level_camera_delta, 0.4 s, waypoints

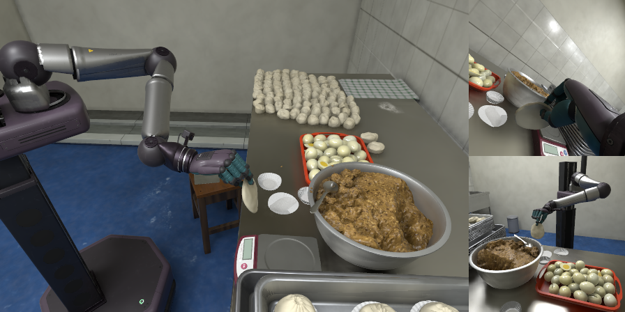R 17 464 527, 68 71 -19, 68 -71 -19, 0, tips 15 37 124, 16 57 125, 7 44 68, -10 41 61, -21 41 55. Camera 1424, -2 59 81, 100 3 0

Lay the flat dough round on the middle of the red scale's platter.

R582498359500536500500t500502499i500498499m500500500r500500500l500500500
